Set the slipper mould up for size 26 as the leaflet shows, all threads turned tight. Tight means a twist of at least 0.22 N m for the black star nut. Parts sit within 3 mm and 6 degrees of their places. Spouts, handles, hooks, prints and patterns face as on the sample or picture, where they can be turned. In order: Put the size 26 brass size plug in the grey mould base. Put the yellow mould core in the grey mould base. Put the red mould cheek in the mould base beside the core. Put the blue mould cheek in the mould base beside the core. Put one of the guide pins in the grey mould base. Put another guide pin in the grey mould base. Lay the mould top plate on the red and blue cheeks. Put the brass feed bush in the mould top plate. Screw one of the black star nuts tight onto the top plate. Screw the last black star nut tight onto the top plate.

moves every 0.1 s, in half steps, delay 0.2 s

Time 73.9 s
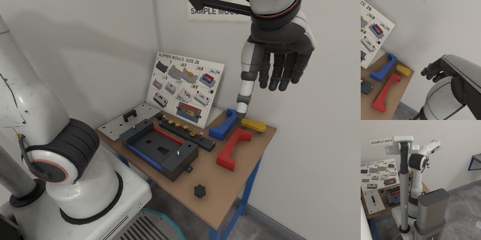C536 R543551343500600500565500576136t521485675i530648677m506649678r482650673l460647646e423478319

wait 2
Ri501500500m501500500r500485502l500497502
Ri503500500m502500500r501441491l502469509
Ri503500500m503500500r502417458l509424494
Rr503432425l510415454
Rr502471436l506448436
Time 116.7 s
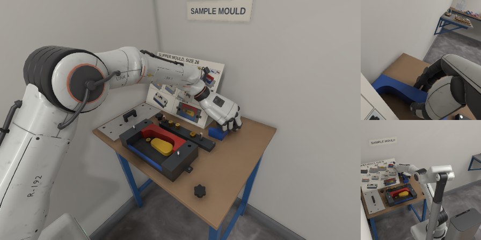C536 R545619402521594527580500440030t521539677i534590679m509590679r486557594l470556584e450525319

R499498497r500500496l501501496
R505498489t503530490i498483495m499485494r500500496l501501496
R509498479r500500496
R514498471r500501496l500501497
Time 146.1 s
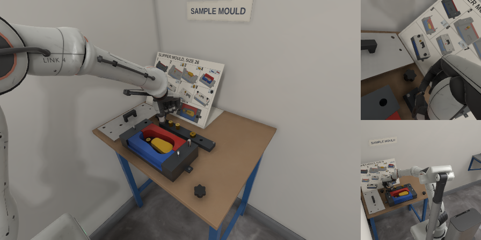C536 R475619418501600499518501598000t524551653i529578657m509562600r486557590l470556581e434507302

R501476496m500500496r500501496l500501497
R501468496m500500496r500501496l500501497
R499462494m500500496r500501496l500501497
R491452492i504482489m500501496r500501497l500501497
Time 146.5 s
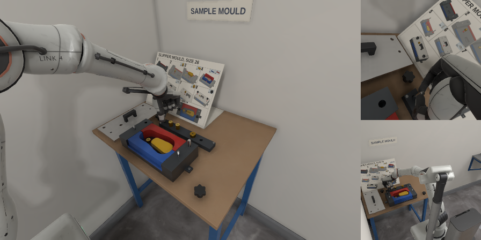C536 R475616418501600499518501598000t524551654i526578657m510562594r486558584l470557576e433507301

R480442487502500501500
R454442472504500501500m500502498r499502498l500501498
R432450458506500499500
R425470453506498499500
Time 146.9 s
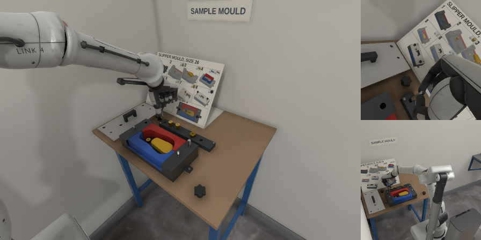C536 R471606416500600500518499598000t524551654i526578657m510563590r486559581l469559573e431504296

R436490458504498501500
R456506472
R478514486501500503500
R493512493
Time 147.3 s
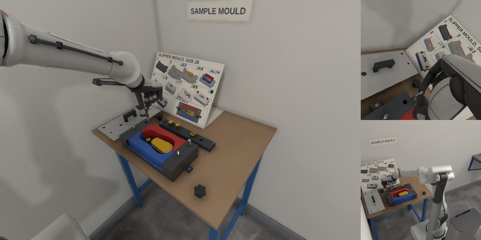C536 R457601407502600505518495598000t524551654i526578657m510564589r486560580l469559572e423499281

R499504497
hold
hold
hold
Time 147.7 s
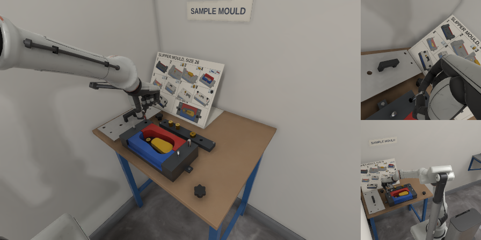C536 R455603406501600505518495598000t524551654i526578657m510564589r486560580l469559572e422499280

R500502500
R500508500501500498500
R500510500
R499508497
R499508497
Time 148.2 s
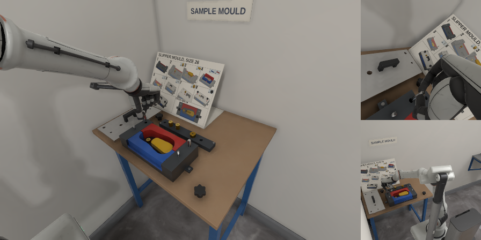C536 R455604407501600505518495598000t524551654i526578657m510564589r486560580l469559572e422499281

R499508497
R499508497
R501508498
R501512498t504516493r500501499
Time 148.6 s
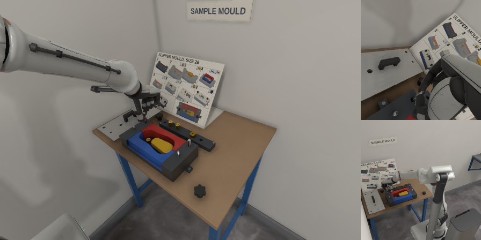C536 R455606407501600505518495598000t524551654i526578657m510564589r486560580l469559572e422499282

R499516497
R499518497
R499516497
R499518497
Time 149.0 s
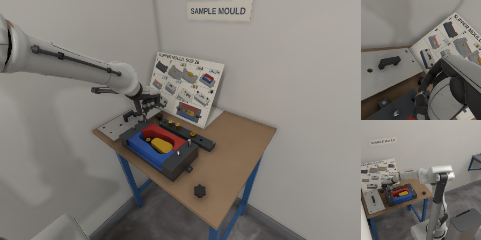C536 R455607407501600505518494598000t524551653i526577656m510564589r486560579l469559572e423499282

R499520497
R499520497
R501520498
R501520498
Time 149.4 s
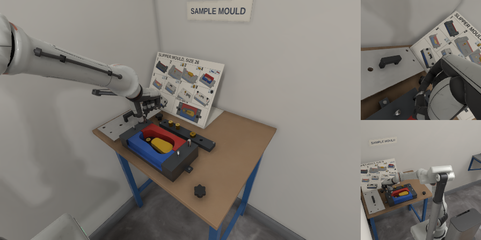C536 R455609407501600506518494598000t524551653i526577656m510564589r486561579l469559572e423499283

R499520497
R499520497
R499520497
hold
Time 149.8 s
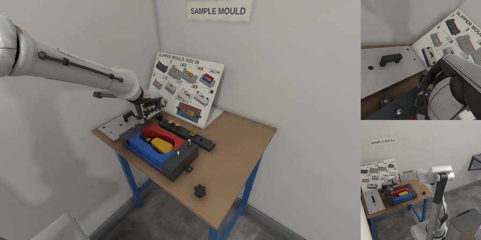C536 R455611407501600506518494598000t524551653i526577656m510564589r486561579l469559572e423500284

hold
R499514497t503514495i503486492
Rt501505498i501494497
Rt500499500i499500500
R499512497t500499500i499501500
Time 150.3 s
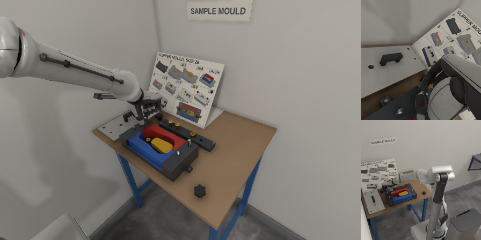C536 R455612407501600506518494598000t524550653i527577656m510564589r486561579l469559572e423500284

R499506497t500498500i500502500
Rt500498500i500502500
R499496497t500495501i499506500m500499502r500499501l500499501
R499494497t500493501i498510500m500499508r500499505l501498505
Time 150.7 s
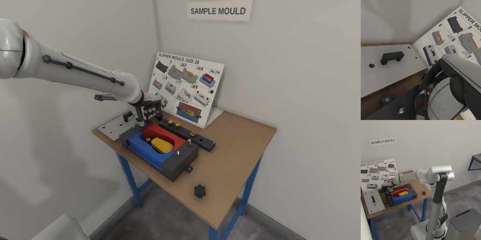C536 R455614407501600505518495598003t524548653i526580656m510564589r486561579l469559572e424500285

R501484498t500496501i499508500m499499508r500498505l502496506
R501474498t500500501m499500509r500498509l501498507
R501458498t500502500m500500508
R499450497m500500503r500500505l500500503
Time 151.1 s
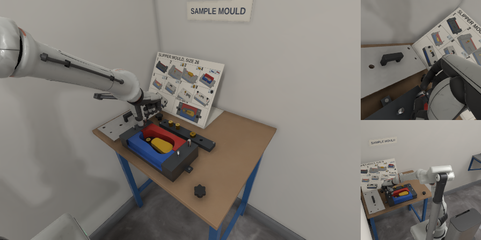C536 R455612407501600505518495598013t524542654i525589656m509563597r486558585l470556577e423500284

R501456498m500500503r500500503l501500502
R501472498m500500503r500500503l501500502
R501486498m500500503r500500503l501500503
Rm500500502
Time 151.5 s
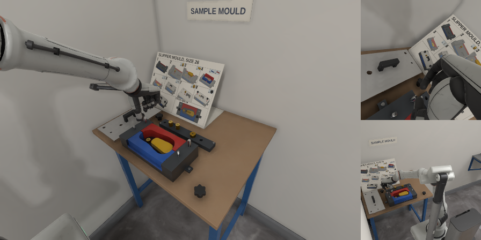C536 R455603407501600505518494598011t524544654i525590656m509562603r486558591l470556582e422499281

Rl500500502
hold
Ri500500501
Rt501496506i499506508m499500506
Rt500481518i497524519m498502527
Rt501458522i504543520m497531558
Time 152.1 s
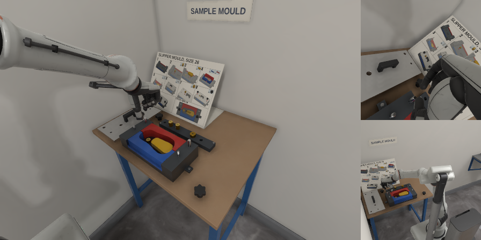C536 R455602407501600505518495598011t524544654i525590657m509562605r486558594l470555585e422499280

Rt499453514i507543511m499576562
Rt498464503i506528501m501572539
Rt497483498i506513497m503550511
Rt498492498m502522500
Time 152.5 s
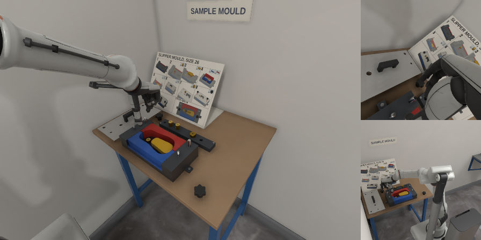C536 R455602407501600505518495598091t525503678i527635680m506595667r486558594l470555585e422499280

hold
hold
R498498499t500505501i501502499m500497500
R497498501500498500500t500511501i501496499m500490500
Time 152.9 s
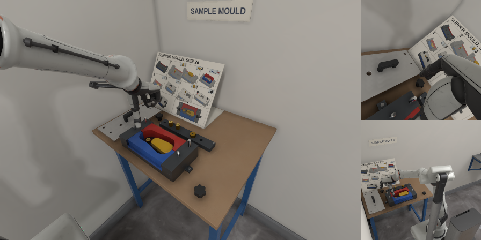C536 R455602407501600505518495598136t522485675i533642679m509648678r486558594l470555585e422499280

R495498504500494500500t500515501i501494499m500488500
R494498506500490500500t499513500m500488500
R491498506499488502500t499512500i500492499m500488500
R490498508501488503500t500513500i500490500m500488500
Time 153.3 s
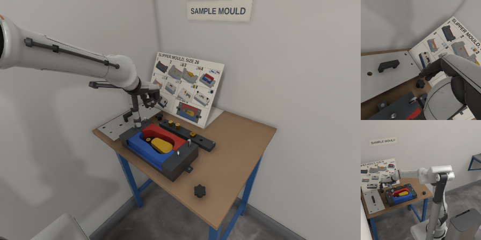C536 R454602407501600505517495598126t522493677i533638680m509642678r486558594l470555585e422499281

R488498511501484503500t500513500i500489500m500488500
R484498513501482503500t500512500i500489500m500488500
R482498517501480503500t500510500i500489500m500488500
R482496517501478503500t500509500i500489500m500488500
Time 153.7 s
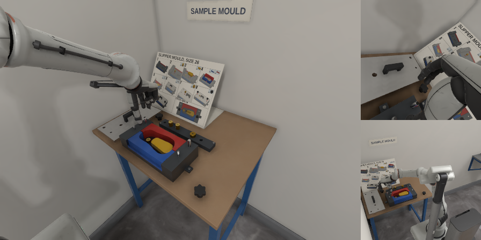C536 R452602410500600505505495600091t521512677i534625678m509624678r486558594l470555585e423500283

R481498518499474504500t500509500i500488500m500488500
R477498521499472504500t500509500i500488500m500488500
R475500524499470504500t500509500i500489500m500495500
R472498527499468504500t500502500i500494500m500495500
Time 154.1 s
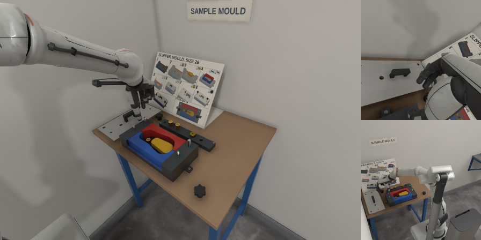C536 R447602414498600504488496599064t521525677i534611678m509608678r486558594l470555585e425501289

R472498527499468504500t500502500i500497500m500498500
R470498528497466505500i500498500
R471498526497466505500t501509499i499495499m500496499r500500497l501500497
R472498527499468504500t500501500i500499500m500499500r500499500l501500500
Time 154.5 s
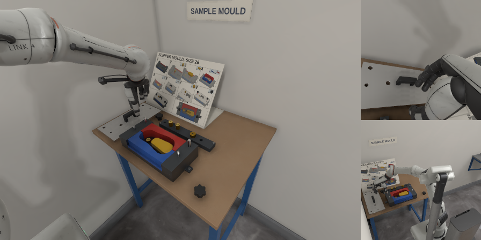C536 R441602420495600502465497593048t521531677i534600678m509600678r486558594l470555585e428505298

R475498524499470504500t500499500i500501500l500500501
R474498521498472503500t500497500
R478498519498476503500t500499500m500501500
R482498517499478502500i500501500
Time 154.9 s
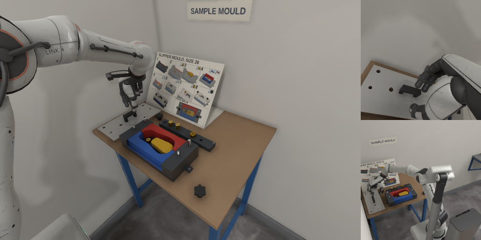C536 R435602426493600498442497582043t521534676i533598678m509599678r486557593l470555584e431511309

R486504515499482502500
R485512512499484502500
R487520508499488502500
R491524506499492502500
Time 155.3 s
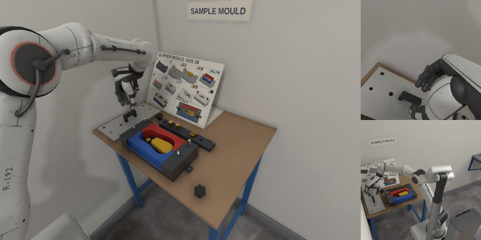C536 R431603430492600495429498570045t521533676i533600678m509599678r486557594l469555585e433517317

R496524502
R498520499502498501500
R499512497
R501508498
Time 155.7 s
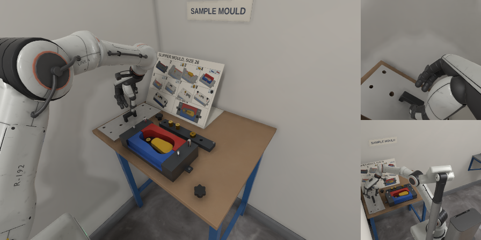C536 R429608432492599493424498565045t521533676i533600678m509599678r486557594l469555585e433521322

hold
hold
hold
R501514496t500502500i500497500m500498500
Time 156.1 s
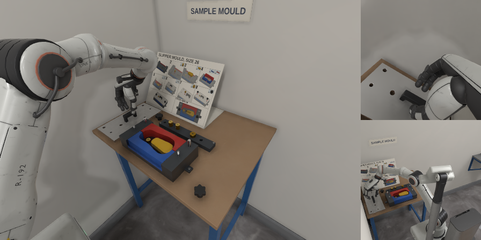C536 R428610432492599494424498565045t521533676i533600678m509599678r486557594l469555585e433521323

R500532493501500498500t500505500i500495500m500495500
R500538493i500495500
R501528496t500504500i500495500m500495500
R502520497t500503500i500495500m500495500
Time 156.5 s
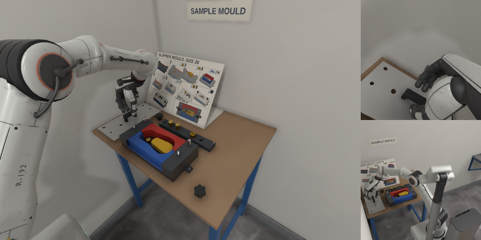C536 R428613432492600494424498565043t522534676i533598678m509598678r486557594l469555585e434522323

R501512498t500503500i500495500m500495500
Rt500504500i500494500m500495500
R499498497t500504500i500494500m500495500
Rt500504500i500494500m500495500
